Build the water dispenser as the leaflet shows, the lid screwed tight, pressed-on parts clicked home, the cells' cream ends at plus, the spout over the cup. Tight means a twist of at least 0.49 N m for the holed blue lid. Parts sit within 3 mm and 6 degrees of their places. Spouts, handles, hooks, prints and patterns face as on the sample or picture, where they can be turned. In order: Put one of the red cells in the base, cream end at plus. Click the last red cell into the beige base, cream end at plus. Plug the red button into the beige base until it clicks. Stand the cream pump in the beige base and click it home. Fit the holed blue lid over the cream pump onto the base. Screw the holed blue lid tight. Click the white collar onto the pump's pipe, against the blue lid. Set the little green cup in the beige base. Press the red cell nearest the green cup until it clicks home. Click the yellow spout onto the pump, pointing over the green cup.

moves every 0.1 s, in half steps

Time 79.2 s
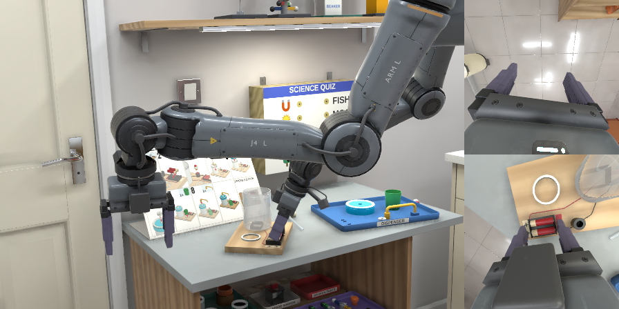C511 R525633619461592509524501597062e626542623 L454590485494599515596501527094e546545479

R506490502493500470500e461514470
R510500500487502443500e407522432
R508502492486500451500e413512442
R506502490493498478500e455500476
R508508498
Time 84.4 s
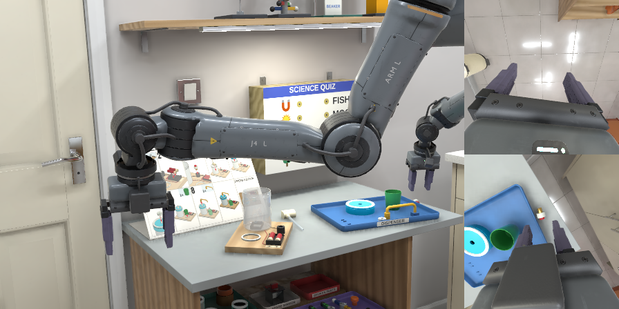C511 R652628702499596526600500503044e674533615 L454590485494599515596501527094e546545479

R500498508504538504500
R499496512506550506500
R499496512508560508500
R501498512508564510500
R501498512505566512500
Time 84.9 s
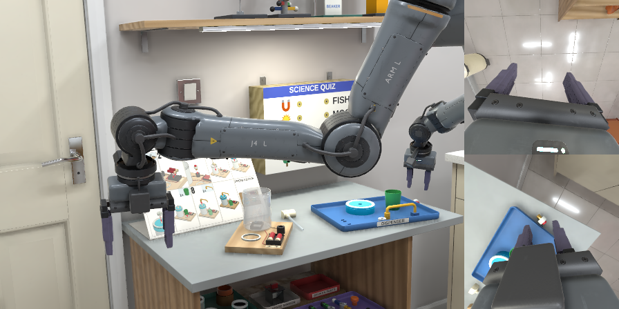C511 R652627705507595530587509451044e667539610 L454590485494599515596501527094e546545479

R499498512501566512500
R500500510497564512500e458514508
R500500508491564512500e455510522
R502500506486566507500e450506534
R500502506484562503500
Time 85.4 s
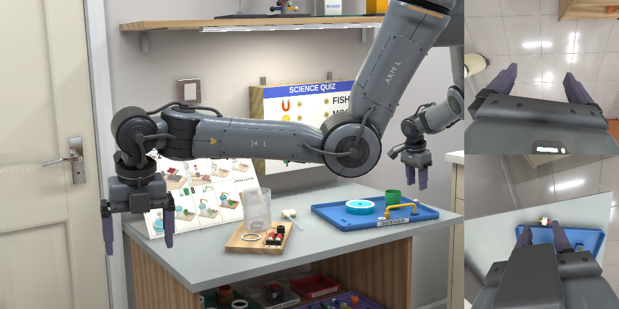C511 R652627707513598516539510409044e654543614 L454590485494599515596501527094e546545479

R500502504482552499500
R500502500484540497500
R502500500490526496500
R502502498494512498500
R500500498498504498500
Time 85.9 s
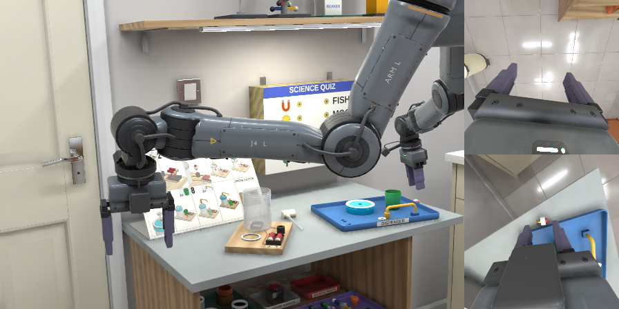C511 R652628708517599502513499401044e647541623 L454590485494599515596501527094e546545479

hold
R500500500
hold
R500506502
R502518500500500502500
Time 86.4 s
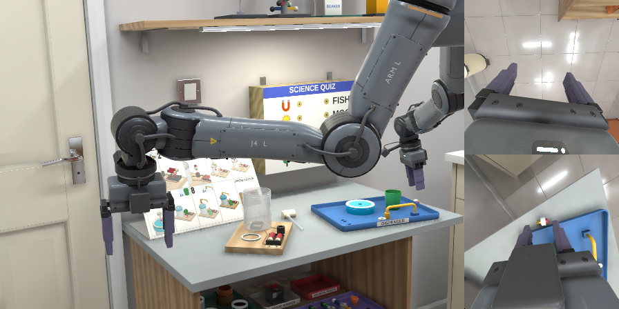C511 R652629708518598502513499401044e647540624 L454590485494599515596501527094e546545479

R504532500
R504548502502502500500
R504550502502502500500
R504544500
R504532502500500500460
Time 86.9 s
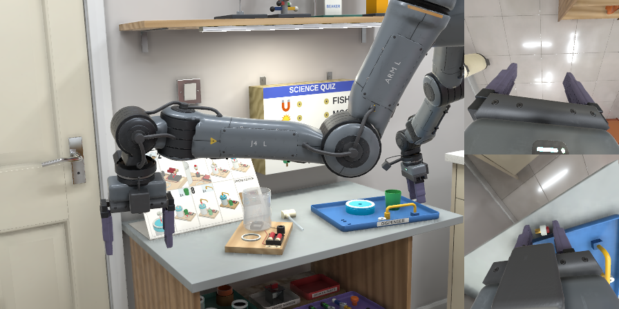C511 R654641708517599502512500401044e644536631 L454590485494599515596501527094e546545479

R502518502500500500460
R500506500500500500460
R500502498
hold
R500500500500500500470
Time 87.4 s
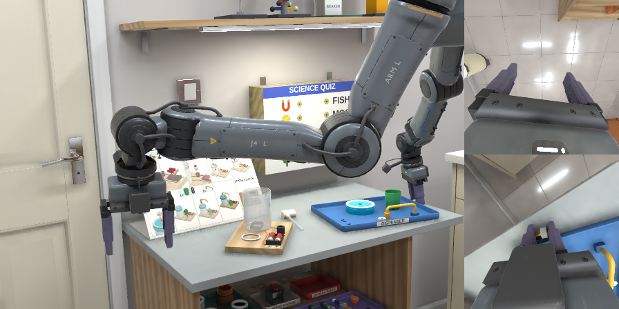C511 R654642708517599502512500401029e642534635 L454590485494599515596501527094e546545479

hold
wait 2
R500492500
R498480500
R494458496500494500500
R486436491500486502500
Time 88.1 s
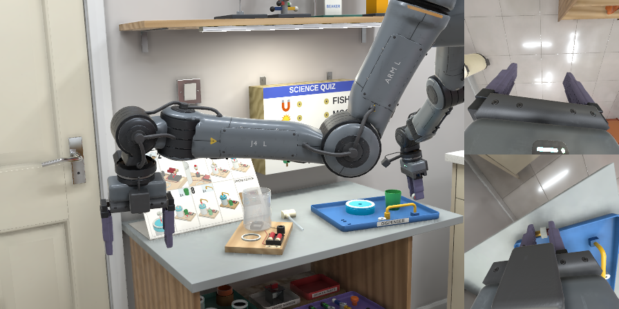C511 R652635708517599503515500401029e645538628 L454590485494599515596501527094e546545479

R469426479500478502500e521534431
R450424466498470502500
R428436451498464502500
R415454440498460500500
R405470436500460500500
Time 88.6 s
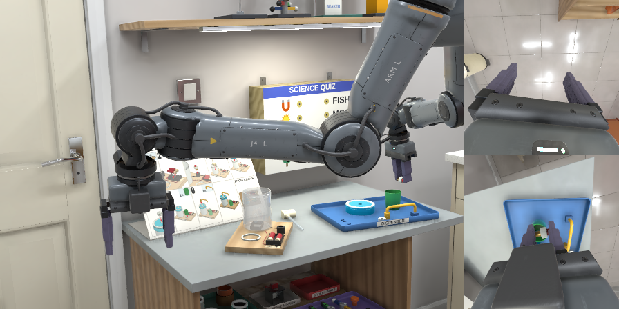C511 R635618695514599508545500411029e646547608 L454590485494599515596501527094e546545479

R401482435500460502500
R399492433498460500500
R399498431500460500500
R399502433500462500500
R401508433500466500500
